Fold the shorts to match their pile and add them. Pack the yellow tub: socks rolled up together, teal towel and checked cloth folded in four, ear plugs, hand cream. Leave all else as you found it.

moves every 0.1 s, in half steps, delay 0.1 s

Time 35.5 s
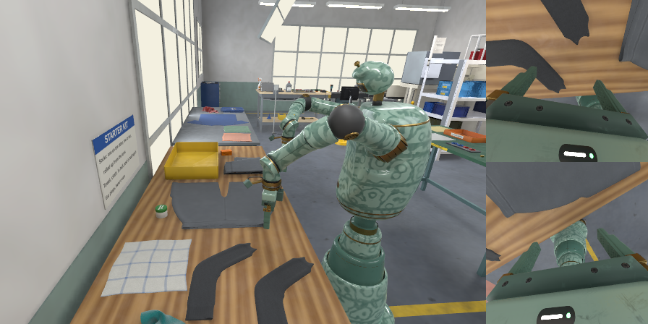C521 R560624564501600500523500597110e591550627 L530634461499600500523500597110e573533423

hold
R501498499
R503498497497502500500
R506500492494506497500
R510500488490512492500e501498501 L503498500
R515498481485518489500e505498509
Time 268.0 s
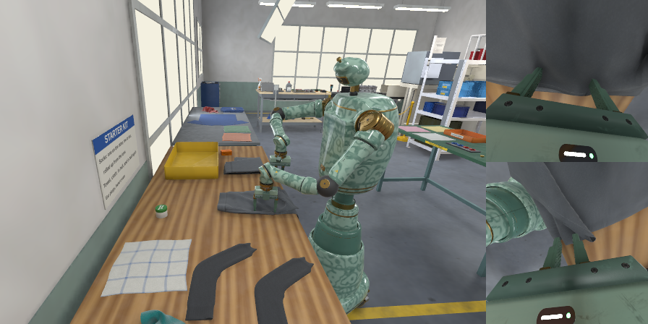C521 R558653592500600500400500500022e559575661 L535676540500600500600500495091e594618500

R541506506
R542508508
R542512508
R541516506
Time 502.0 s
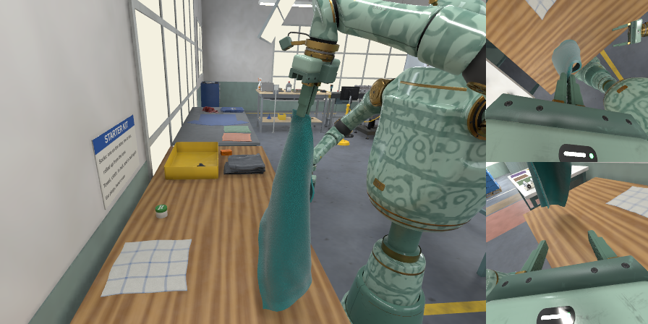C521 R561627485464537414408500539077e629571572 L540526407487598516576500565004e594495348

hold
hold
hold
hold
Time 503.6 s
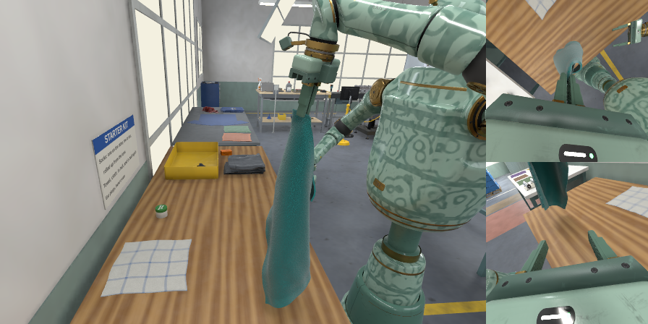C521 R561627485464537414408500539077e629571572 L540526407487598516576500565004e594495348

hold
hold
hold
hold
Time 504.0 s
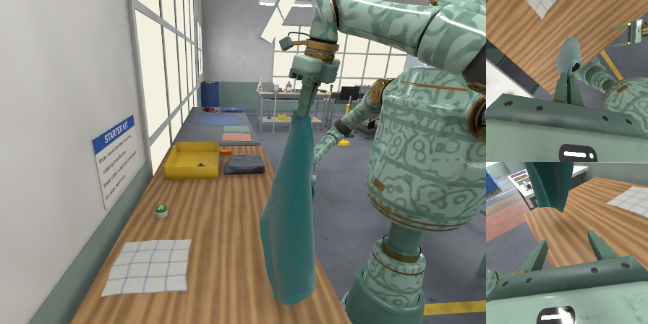C521 R561627485464537414408500539077e629571572 L540526407487598516576500565004e594495348

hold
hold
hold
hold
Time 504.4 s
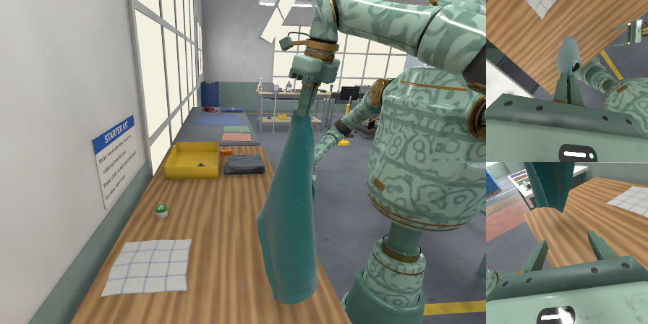C521 R561627485464537414408500539077e629571572 L540526407487598516576500565004e594495348

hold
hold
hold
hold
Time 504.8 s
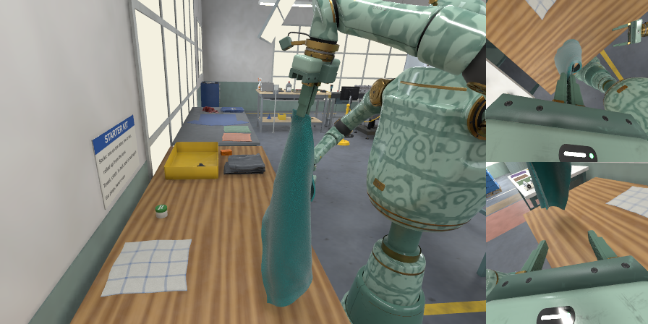C521 R561627485464537414408500539077e629571572 L540526407487598516576500565004e594495348

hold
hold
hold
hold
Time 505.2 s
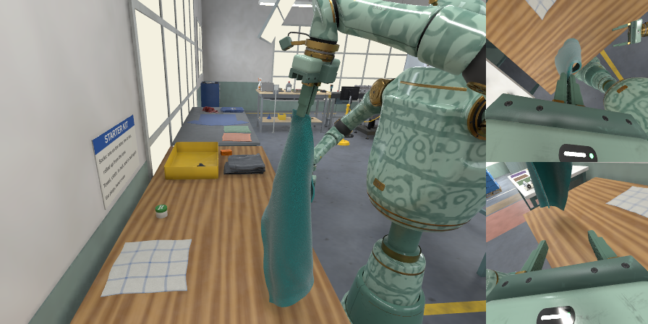C521 R561627485464537414408500539077e629571572 L540526407487598516576500565004e594495348

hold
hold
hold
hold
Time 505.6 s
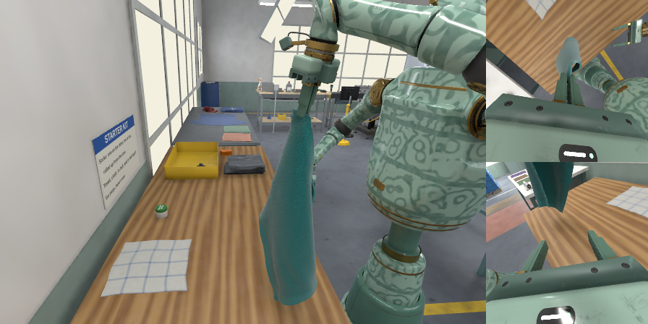C521 R561627485464537414408500539077e629571572 L540526407487598516576500565004e594495348

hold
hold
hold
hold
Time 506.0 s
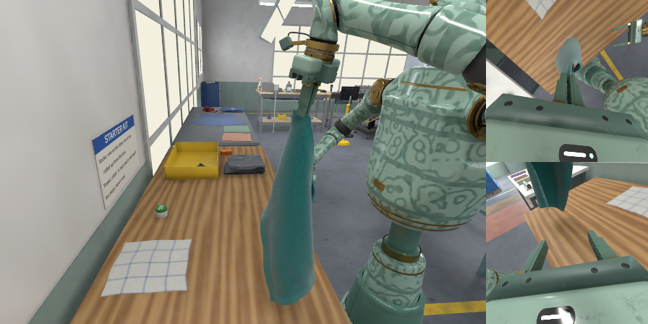C521 R561627485464537414408500539077e629571572 L540526407487598516576500565004e594495348

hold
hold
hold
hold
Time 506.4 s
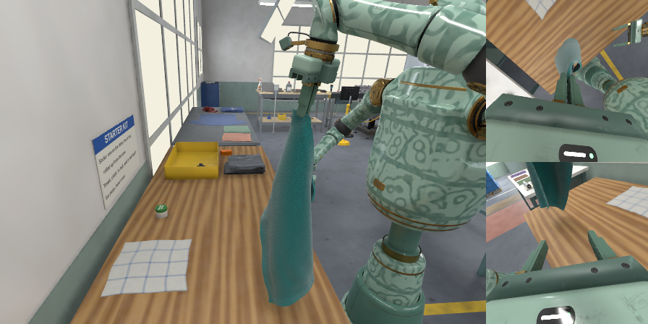C521 R561627485464537414408500539077e629571572 L540526407487598516576500565004e594495348

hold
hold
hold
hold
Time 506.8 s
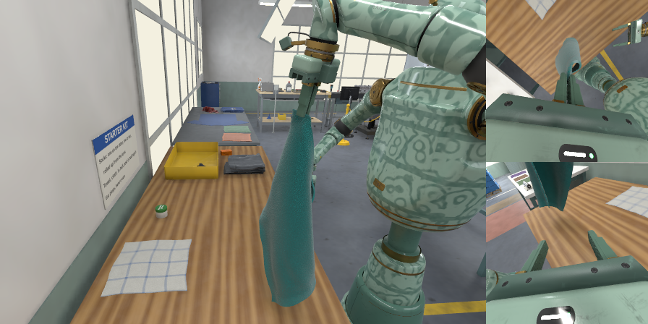C521 R561627485464537414408500539077e629571572 L540526407487598516576500565004e594495348

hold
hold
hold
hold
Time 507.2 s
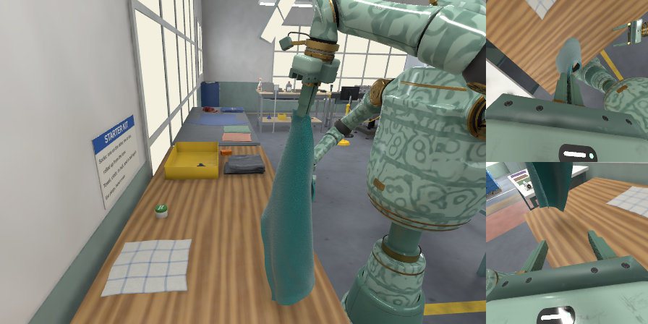C521 R561627485464537414408500539077e629571572 L540526407487598516576500565004e594495348

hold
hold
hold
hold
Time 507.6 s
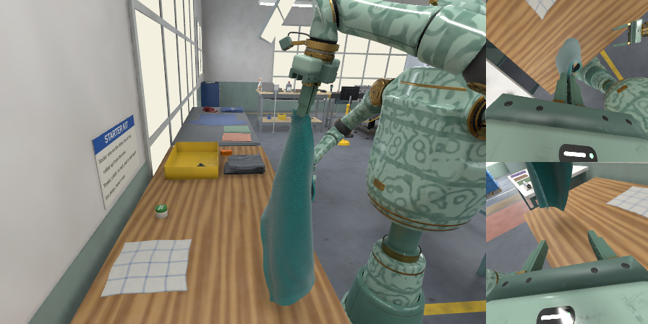C521 R561627485464537414408500539077e629571572 L540526407487598516576500565004e594495348

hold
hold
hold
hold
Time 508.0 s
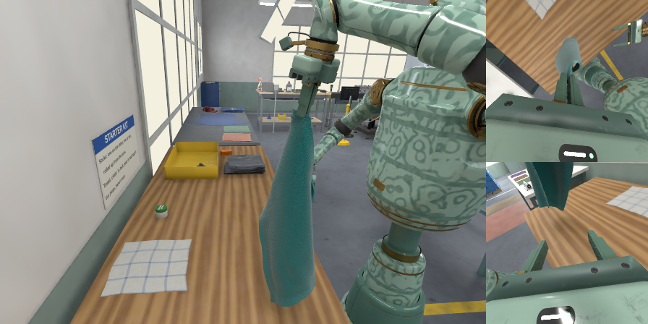C521 R561627485464537414408500539077e629571572 L540526407487598516576500565004e594495348

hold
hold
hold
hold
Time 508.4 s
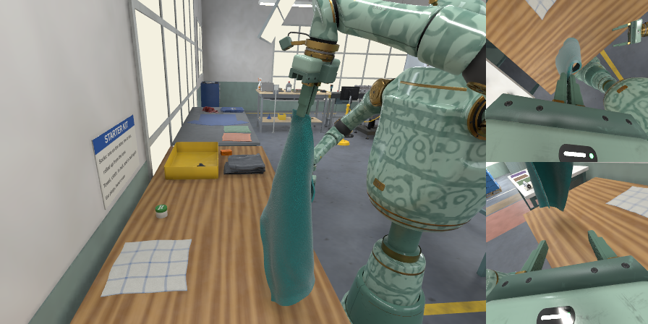C521 R561627485464537414408500539077e629571572 L540526407487598516576500565004e594495348

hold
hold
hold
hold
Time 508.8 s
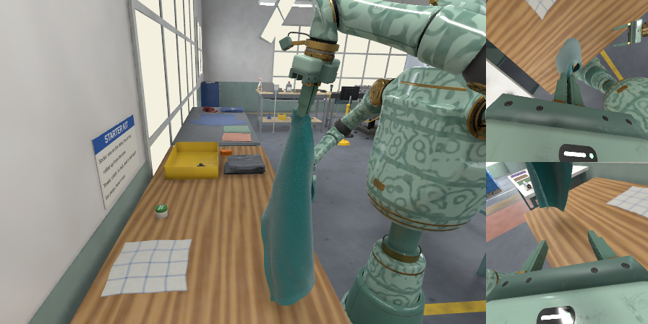C521 R561627485464537414408500539077e629571572 L540526407487598516576500565004e594495348

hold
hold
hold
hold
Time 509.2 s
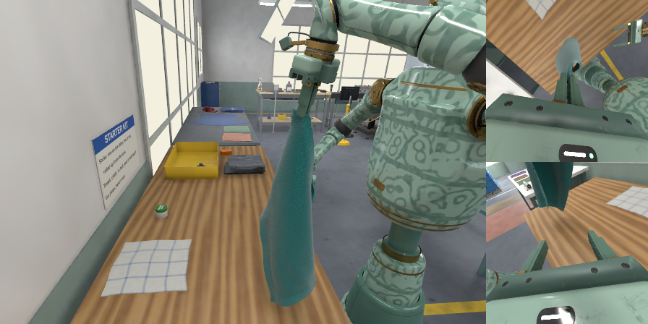C521 R561627485464537414408500539077e629571572 L540526407487598516576500565004e594495348

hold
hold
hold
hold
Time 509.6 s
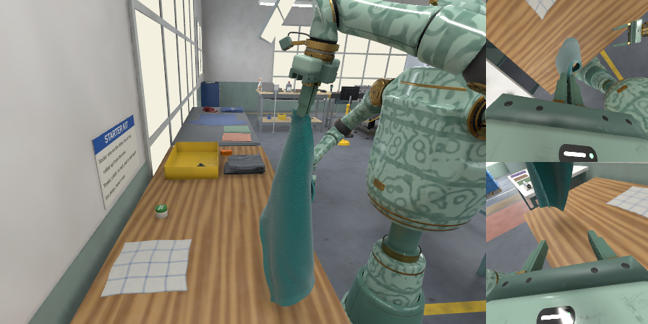C521 R561627485464537414408500539077e629571572 L540526407487598516576500565004e594495348

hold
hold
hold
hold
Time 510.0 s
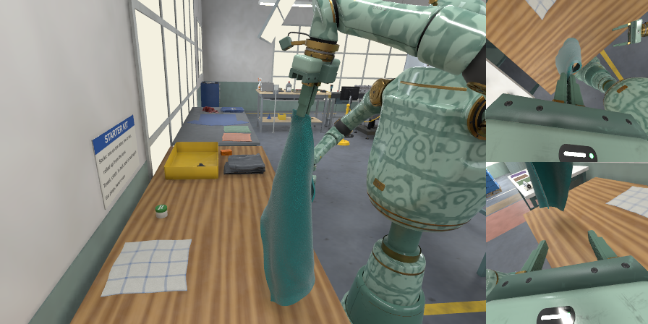C521 R561627485464537414408500539077e629571572 L540526407487598516576500565004e594495348

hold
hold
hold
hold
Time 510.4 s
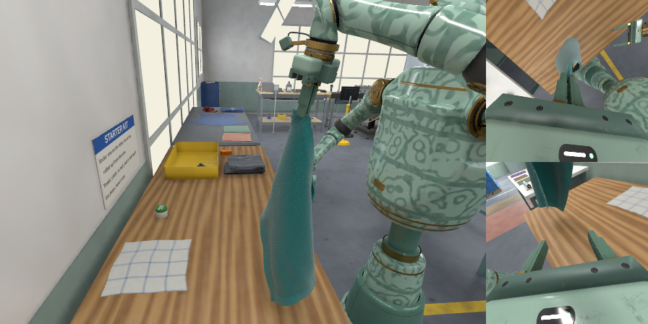C521 R561627485464537414408500539077e629571572 L540526407487598516576500565004e594495348

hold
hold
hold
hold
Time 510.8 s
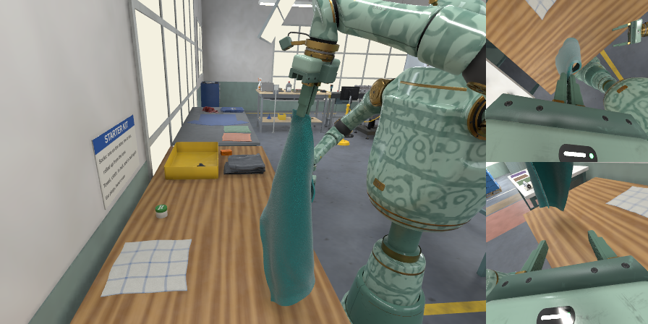C521 R561627485464537414408500539077e629571572 L540526407487598516576500565004e594495348

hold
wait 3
R497502476497496500503
R492504450496492501500
R490504439494490503495
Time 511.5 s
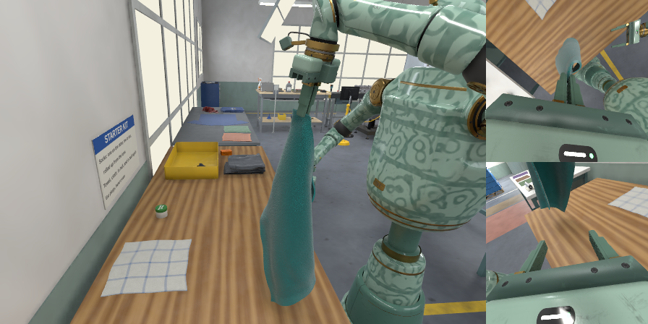C521 R560627481466536413407501537080e629572571 L540526407487598516576500565004e594495348

R490504436494488503494
R490504433496488501500
R489504429494488500500e460524456
R489504426493488501500e460526450
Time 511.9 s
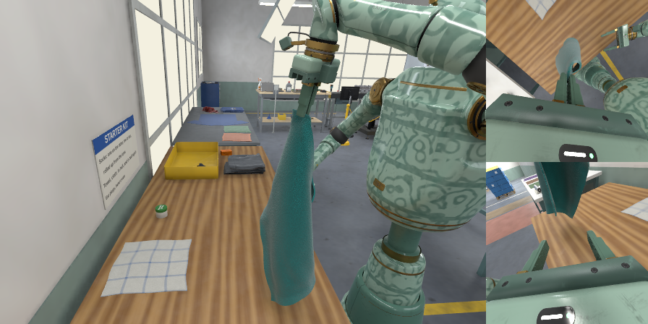C521 R558628467473532409404501529074e622579562 L540526407487598516576500565004e594495348

R489504426494486503500
R489504426494486503500
R489504429493488501497
R492504432493488501500
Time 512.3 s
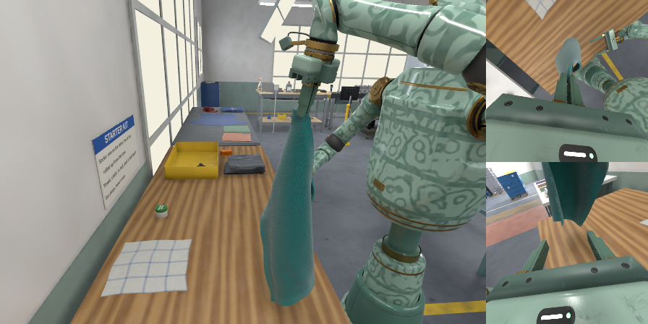C521 R555629450482526405402500518074e614585550 L540526407487598516576500565004e594495348

R490504436496490501500
R491504440496490501500
R492504447496490501500e473504446
R497502467
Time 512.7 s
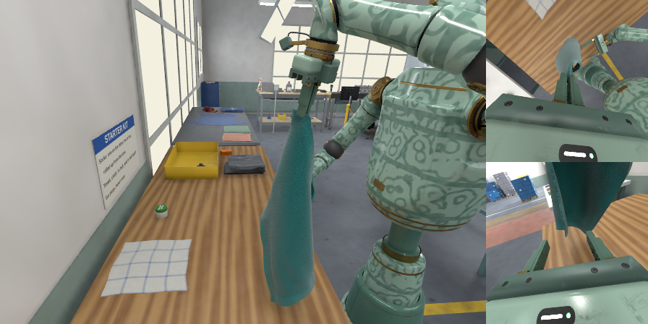C521 R553631436490521403400500510071e608589536 L540526407487598516576500565004e594495348

R499500490500498500503
hold
hold
R500498500500502500496
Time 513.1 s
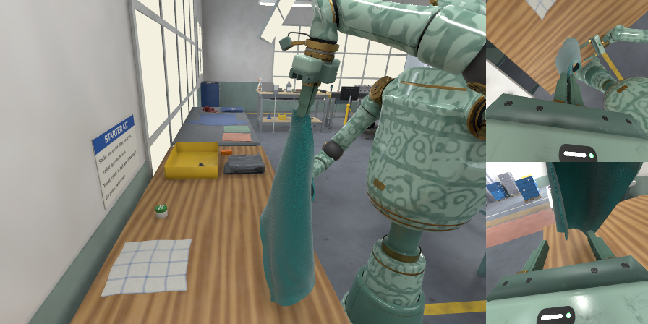C521 R553631434492521402400500508074e606589532 L540526407487598516576500565004e594495348

hold
hold
hold
hold
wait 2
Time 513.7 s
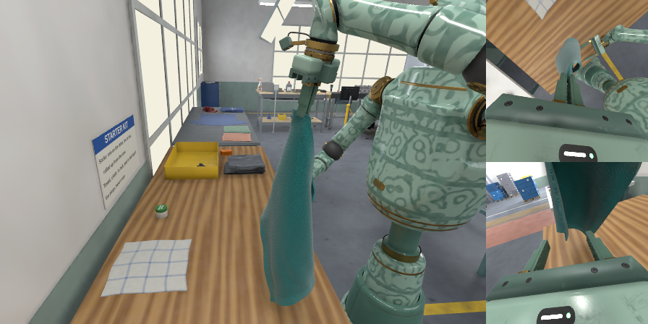C521 R553631434491521403400500509070e606589532 L540526407487598516576500565004e594495348

hold
hold
hold
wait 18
R501504486
